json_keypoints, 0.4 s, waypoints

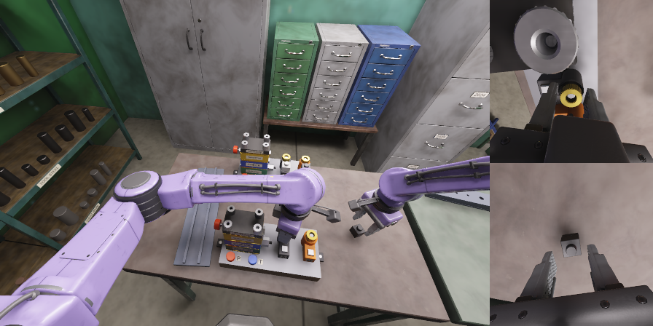R 444 -343 66, 0 0 -100, 92 39 0, 46. L 379 -90 115, 0 0 -100, 94 -35 0, 40. Base. Camera 129 6 670, 67 5 -74, 8 -100 0
{"right": {"points": [444.1, -342.8, 186.1, 413.9, -355.6, 66.1, 474.4, -330.3, 66.1]}, "left": {"points": [378.8, -90.7, 235.3, 406.9, -100.8, 115.4, 351.0, -80.0, 115.3]}, "base": [0.0, 0.0, 0.000]}

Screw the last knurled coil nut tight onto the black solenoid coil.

{"right": {"points": [443.9, -342.7, 186.9, 413.6, -355.6, 67.0, 474.2, -330.3, 66.9]}, "left": {"points": [379.2, -91.1, 236.3, 402.4, -72.4, 116.4, 355.7, -109.4, 116.3]}, "base": [0.0, 0.0, -0.001]}
